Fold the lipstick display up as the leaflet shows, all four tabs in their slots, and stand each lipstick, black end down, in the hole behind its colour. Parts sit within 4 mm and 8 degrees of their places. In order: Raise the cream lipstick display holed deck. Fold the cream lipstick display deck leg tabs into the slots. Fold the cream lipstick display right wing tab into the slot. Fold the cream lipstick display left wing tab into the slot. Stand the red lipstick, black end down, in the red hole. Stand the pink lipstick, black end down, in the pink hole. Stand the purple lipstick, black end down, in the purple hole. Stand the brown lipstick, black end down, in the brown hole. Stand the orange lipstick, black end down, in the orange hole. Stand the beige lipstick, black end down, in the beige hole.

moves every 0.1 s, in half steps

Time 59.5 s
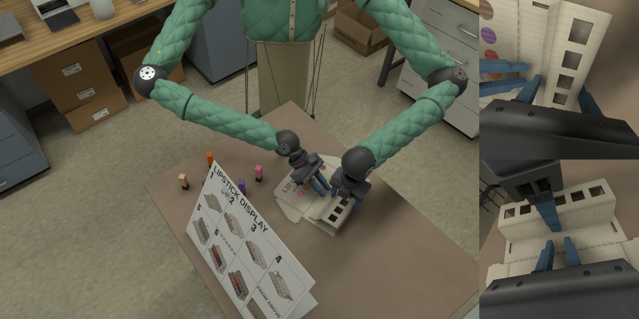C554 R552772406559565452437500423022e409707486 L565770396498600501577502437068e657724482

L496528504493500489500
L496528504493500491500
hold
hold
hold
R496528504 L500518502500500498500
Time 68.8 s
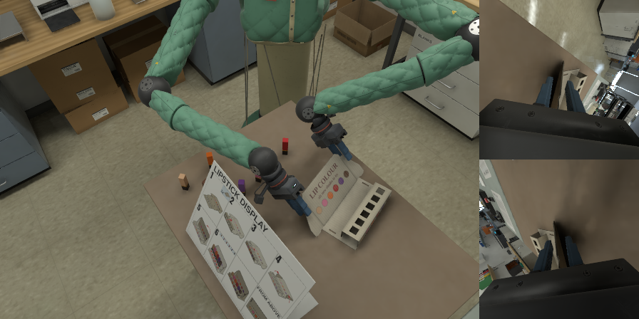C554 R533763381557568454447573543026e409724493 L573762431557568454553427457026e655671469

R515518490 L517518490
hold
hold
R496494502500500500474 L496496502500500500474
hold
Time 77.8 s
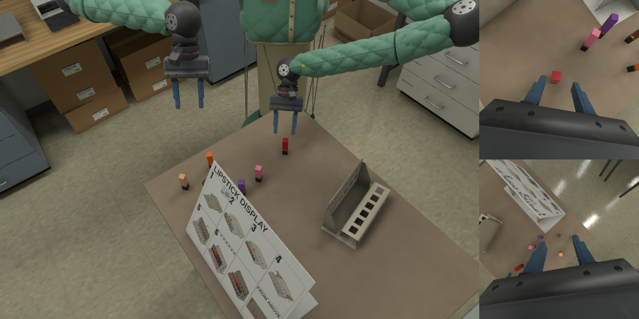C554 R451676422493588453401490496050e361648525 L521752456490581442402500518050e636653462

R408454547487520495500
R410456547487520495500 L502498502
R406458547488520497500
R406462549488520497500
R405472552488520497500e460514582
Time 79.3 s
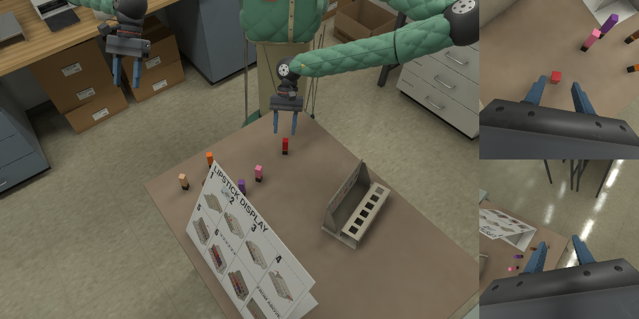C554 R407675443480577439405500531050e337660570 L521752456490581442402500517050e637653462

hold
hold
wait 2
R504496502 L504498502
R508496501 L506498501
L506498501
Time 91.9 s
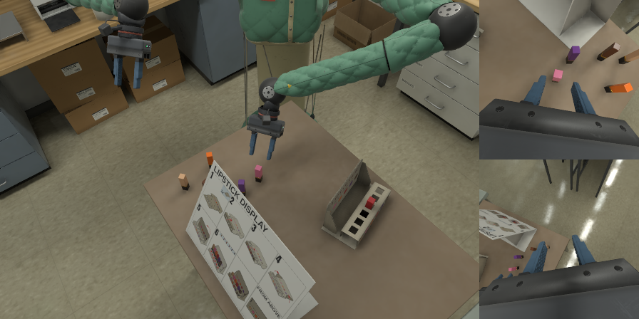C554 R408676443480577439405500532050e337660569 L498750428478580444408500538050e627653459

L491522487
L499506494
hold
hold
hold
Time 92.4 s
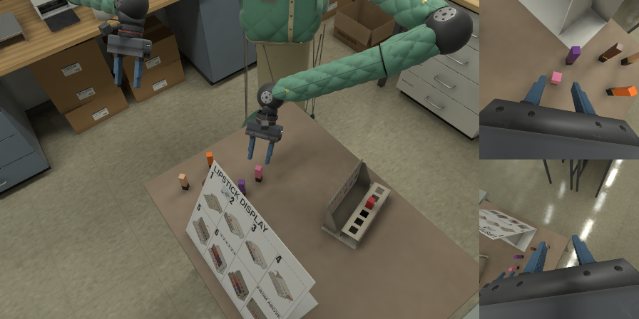C554 R408675443480577439405500532050e337659569 L497752427477580444408500538050e625655458

hold
hold
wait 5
L504498502
hold
hold
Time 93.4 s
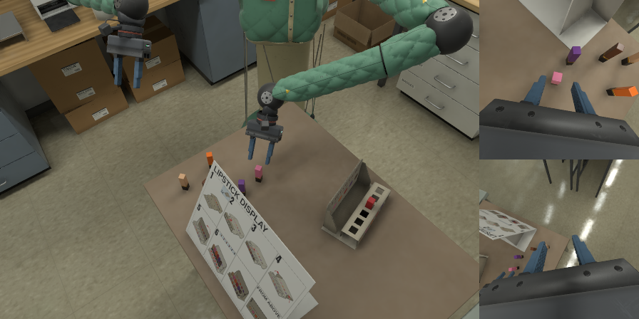C554 R408675443480577439405500532050e337659569 L497752427477580444408500538050e625655458

hold
L503510492
L502522482500502500500
L500530476
L498526476
L496522484
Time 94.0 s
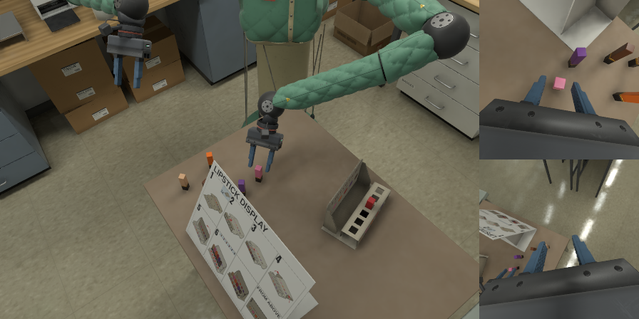C554 R408675443480577439405500532050e337659569 L497758422477580445408500539050e624659457

L497514490
L498506496
L500500500
hold
L504498502498500500460
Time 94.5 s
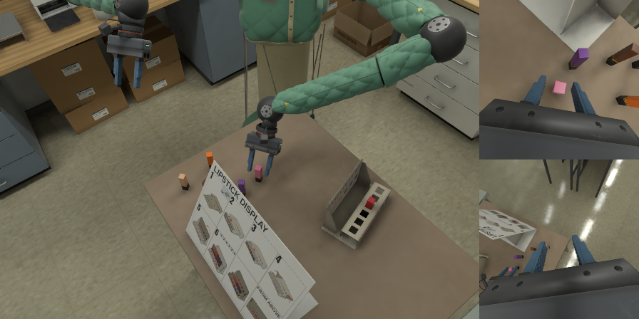C554 R408675443480577439405500532050e337659569 L496760421477580445408500539050e623660456

L502496502498500500460
L502496502500500502460
L502496502500500502467
hold
hold
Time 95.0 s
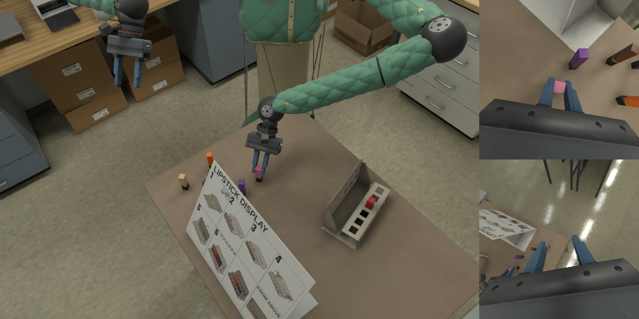C554 R408675443480577439405500532050e337659569 L496760421476579444408500539019e623661457

hold
hold
L502462502500502500500
L504426500500504500500
L510398497500506500500
L518392494500506500500
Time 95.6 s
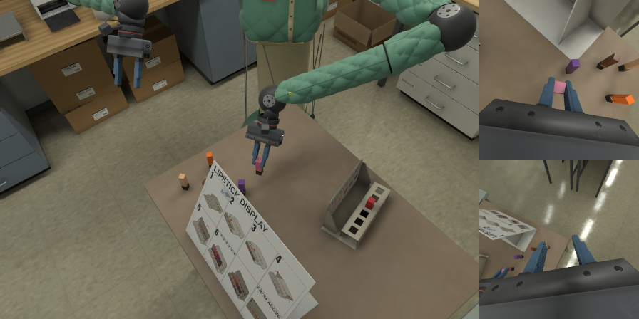C554 R408675443480577439405500532050e337659569 L497745420475579445409500542019e626653458

L527388485500506500500
L536396478502506500500e535442527
L553408467500506500500e549450531
L568422457500506500500
L584446450500506500500
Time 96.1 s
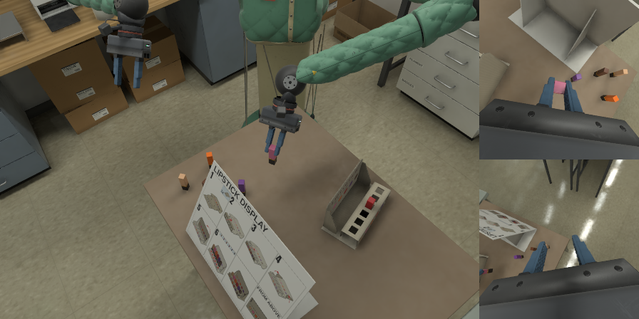C554 R408675443480577439405500532050e337659569 L510722412472580446412500547019e641638467

L591466445500506500500
L593478441500506500500
L594482439500506500500e557508531
L593486443500506500500e555508531
L595486443498506500500e551512529
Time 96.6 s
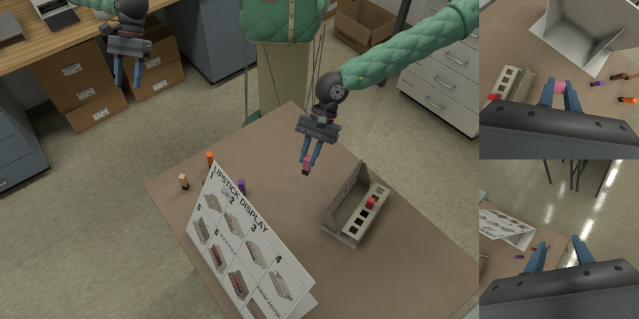C554 R408675443480577439405500532050e337659569 L534718397469580448414500552019e659638478

L595482441498506500500e545514526
L597484440500506500500e538516522
L597492440500506500500
L593502443500506500500
L587528445500506500500
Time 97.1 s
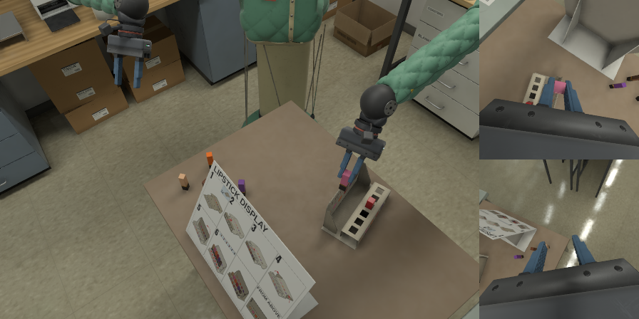C554 R408675443480577439405500532050e337659569 L558716381466580450418500557019e672642486

L576554452500506500500e514544499
L555580467498506500500e501542490
L540594476498506500500e494550482
L525594488500506500500e488548479
L516586494500506500500
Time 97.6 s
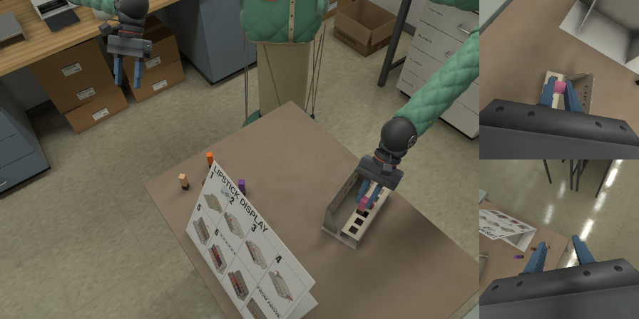C554 R408675443480577439405500532050e337659569 L569738373463580452421500561019e675653486

L506568499
L502548502
L502522502500502500500
hold
hold
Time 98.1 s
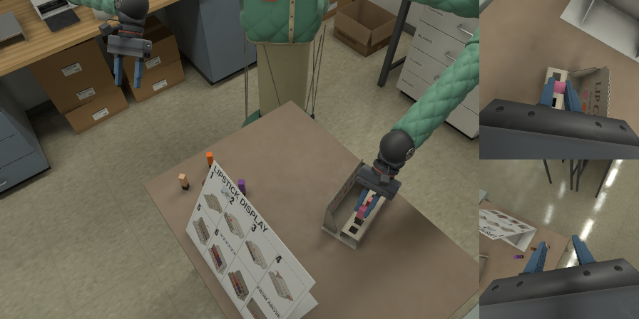C554 R408675443480577439405500532050e337659569 L570748373462580453422500563019e675659484

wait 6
L498496504
hold
hold
L502498502
hold
hold
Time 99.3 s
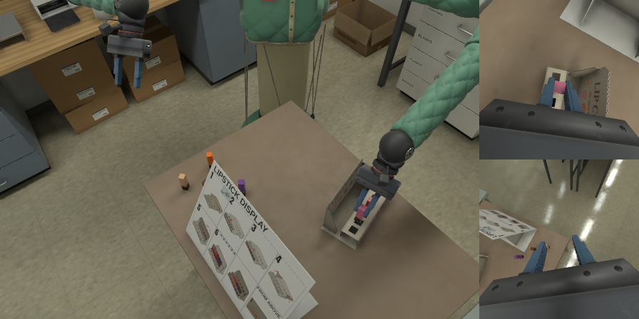C554 R408675443480577439405500532050e337659569 L570747373462580453422500563019e674658484

L504500500
L506504497
L506506497
L504506500
L502508502
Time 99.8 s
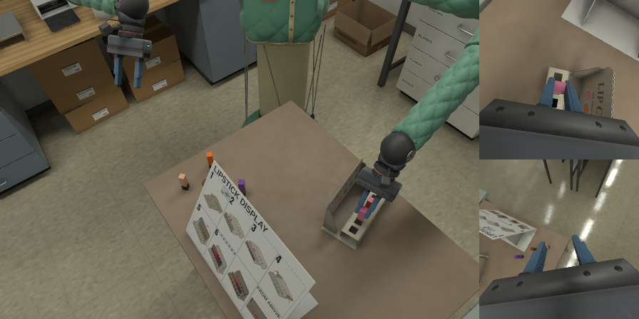C554 R408675443480577439405500532050e337659569 L570749372462580453422500563019e674659484

L500510502
L500510502
L500508504e485502487
L502508504
L502508502
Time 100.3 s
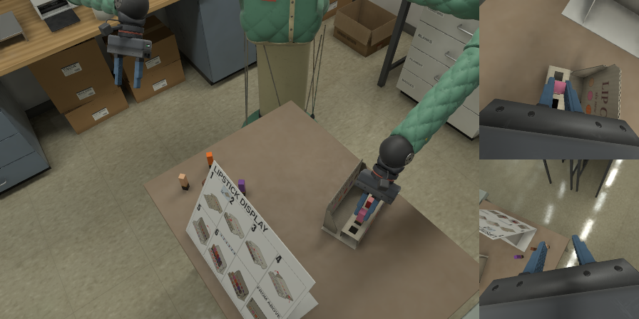C554 R408675443480577439405500532050e337659569 L570752372462580453422500563019e674660483

L500510502
L500508502
L500508502
L502508502
L500508502
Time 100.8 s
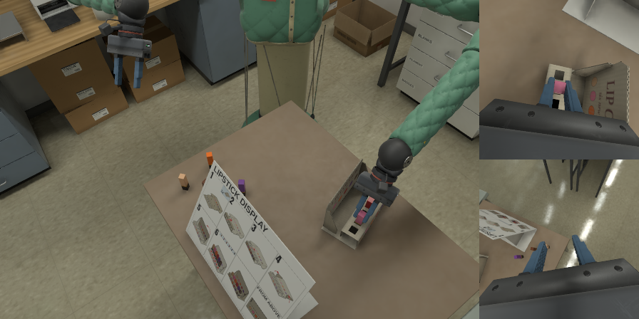C554 R408675443480577439405500532050e337659569 L570755372462580453422500563019e673661482

L500508504
L500510504
L502510504
L502510502
L502510502
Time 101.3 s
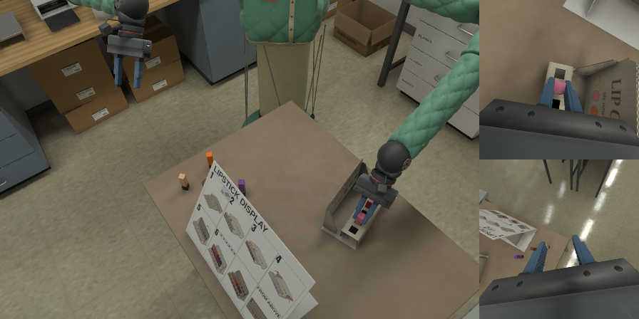C554 R408675443480577439405500532050e337659569 L570758372462580453422500563019e673663482

L500508502
hold
hold
L500500502500500500523
hold
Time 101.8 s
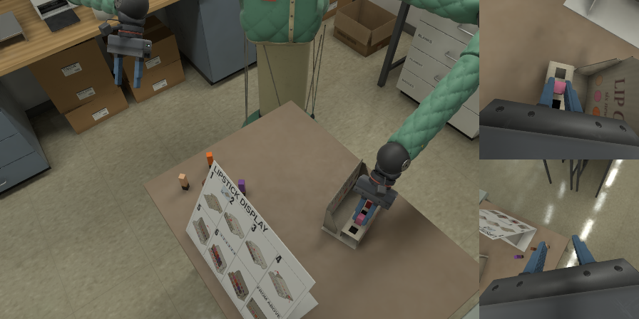C554 R408675443480577439405500532050e337659569 L570760372462580453422500563027e672663482

hold
hold
L505488508
L514464519
L519434528500498500508e520472520
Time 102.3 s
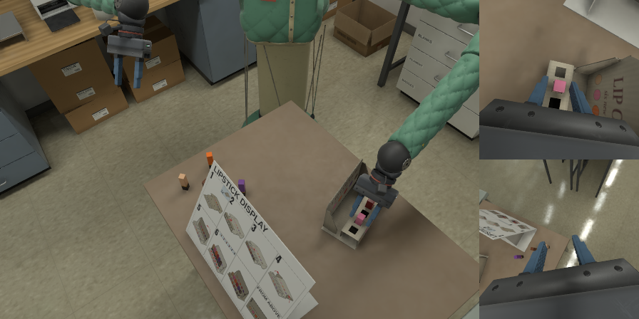C554 R408675443480577439405500532050e337659569 L571757373462580453422500563042e674663483

L510406525500494500500e514462517
L493390515500490500500e501456508
L477388514500488500500e492458501
L462398522500488500500e483460494
L443414532500488500500e472462485
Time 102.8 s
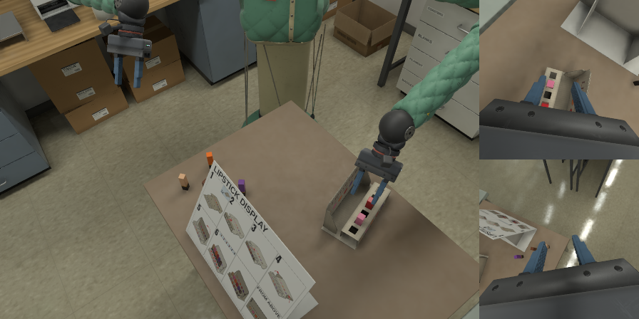C554 R408675443480577439405500532050e337659569 L569732378466579450417500556050e677651488

L424436544500488500500e459460476
L411466553500488500500
L407490555500488500500
L405510555500488500500
L405516555500488500500
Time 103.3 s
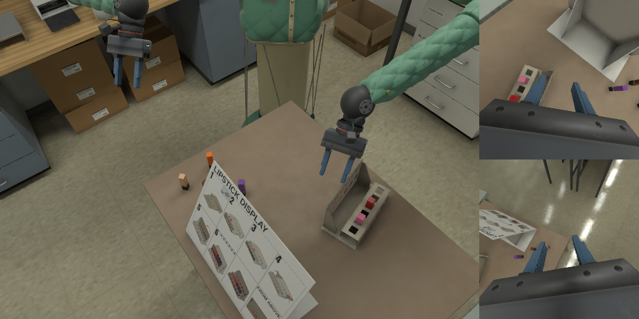C554 R408675443480577439405500532050e337659569 L546724391472579446412500547050e667644481

L405520557500488500500e423500447
L405520557500488500500e419500448
L405518555500488500500e415504448
L407518555500488502500e407508449
L405518557500486502500
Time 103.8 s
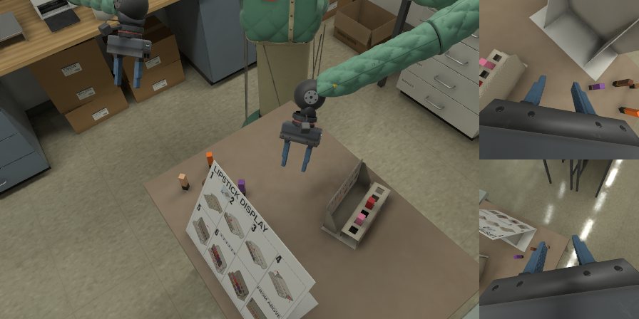C554 R407675443480577439405500532050e337659569 L520730404478579443407500537050e648644469

L409520557500488500500
L405522555500488500500
L404524550498488500500
L404536544498488500500
L410546529500488500500e380536463
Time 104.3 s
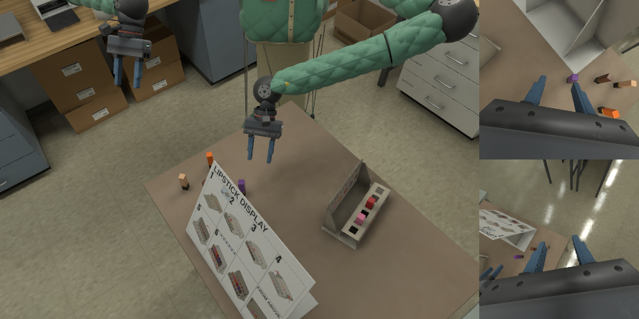C554 R407675443480577439405500532050e337659569 L496737417485579441403500526050e622648458

L424558507500488500500e395542470
L445560489500490500500
L468554481500492502500
L488534481
L499514490498498500500
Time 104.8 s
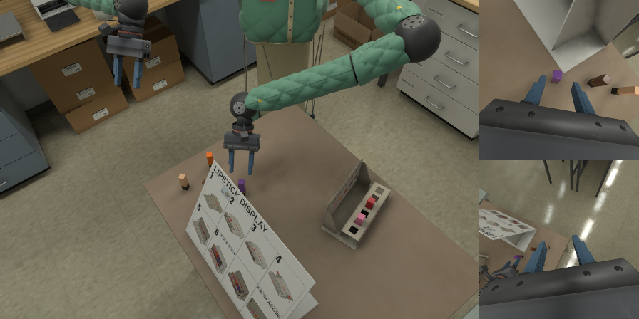C554 R408676442480577439405500532050e338659569 L482751415489579440402500518050e605657453

hold
hold
hold
L502498500
hold
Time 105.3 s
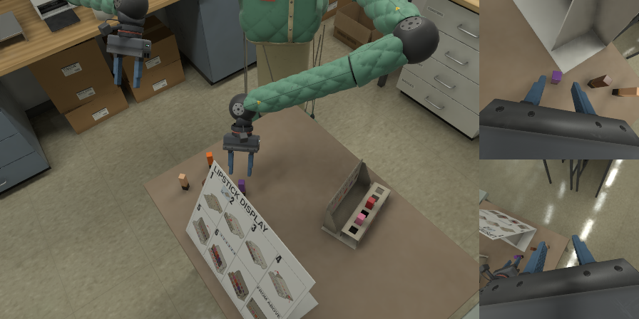C554 R407675443480577439405500532050e337659569 L482752414490579440402501518050e604657453

hold
hold
hold
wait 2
L504496502
hold
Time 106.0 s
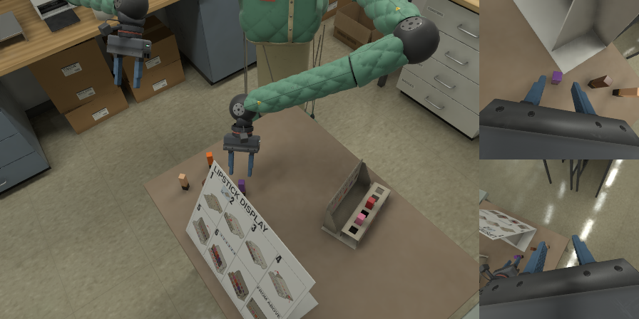C554 R407675443480577439405500532050e337659569 L482752414490579440402501518050e604657453

hold
hold
L505510489500494500500
L506524477500490500500
L505532473500490502500
L502530476
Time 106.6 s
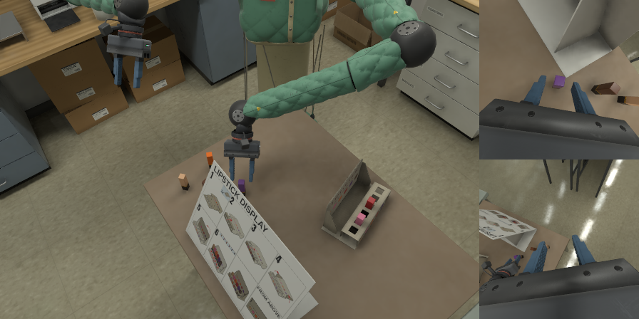C554 R407675443480577439405500532050e337659569 L483756410493579439401500512050e603661453

L502522482500498500500
L501514490
L502504496
hold
hold
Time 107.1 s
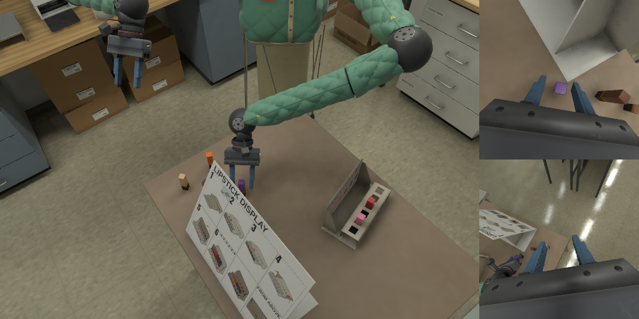C554 R408675443480577439405500532050e337659569 L483760407493579439401500512050e602663452

L500498502500500500460
L500498502500500500460
L502496502500500500460
L502496502500500500460
L502496502500500500473
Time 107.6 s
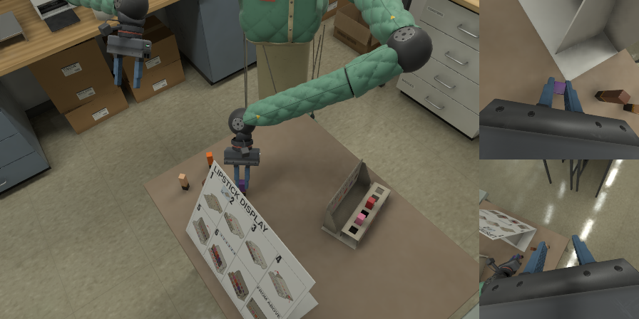C554 R408675443480577439405500532050e337659569 L483760407493579439401501512019e601663452

hold
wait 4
L524478500498502502500
L548458495498504502500e545474508
L575446491500508500500
L589446489502510500500
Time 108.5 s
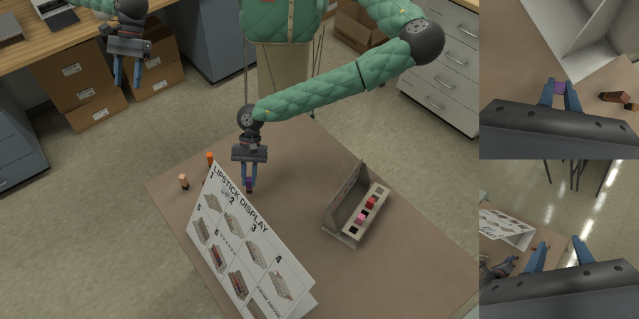C554 R408675443480577439405500532050e337659569 L491754406491579439401500515019e611658454

L597444487500510500500
L593442487500510500500
L591438487500510500500
L587436487500510500500e584464536
L585434490500512500500
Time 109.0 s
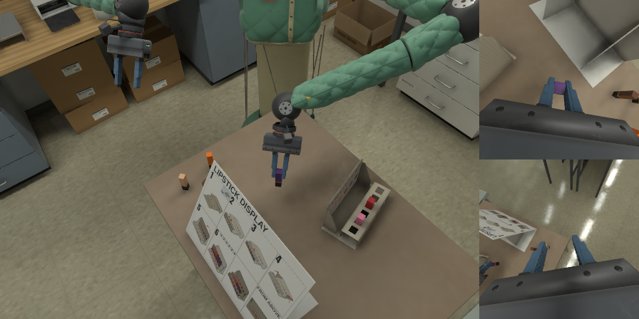C554 R408675443480577439405500532050e337659569 L515739402485579440403500524019e637648463

L585430490500512500500
L587430489500510500500
L587430489500510500500
L587430487500510500500
L585428488500510500500e565478550
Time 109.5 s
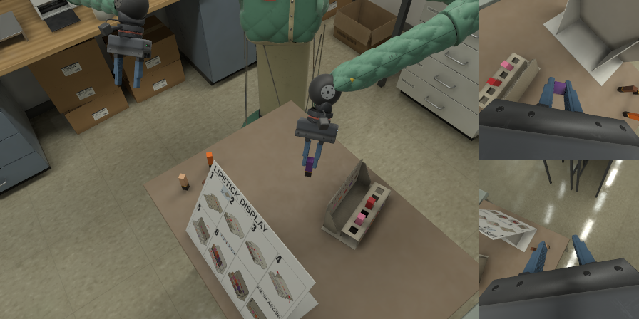C554 R408675443480577439405500532050e337659569 L536722400480579442406500533019e660641477

L585428490500510500500
L584432492500510500500
L587430489500510500500
L587430487500510500500
L587434487500510500500e549500547
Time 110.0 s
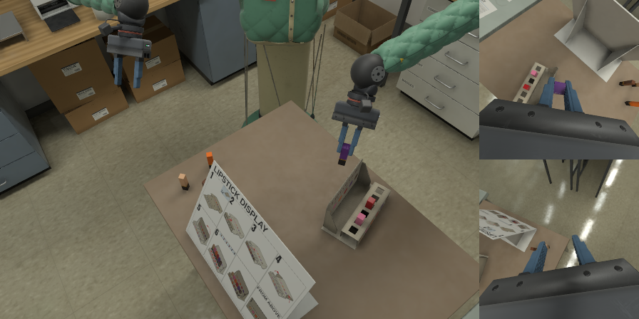C554 R408675443480577439405500532050e337659569 L558704397474579444409500542019e679638493

L589444489502510500500e547500548
L593476489500512500500
L591516489500512500500
L573562491500510500500
L552586493500510500500e514544503
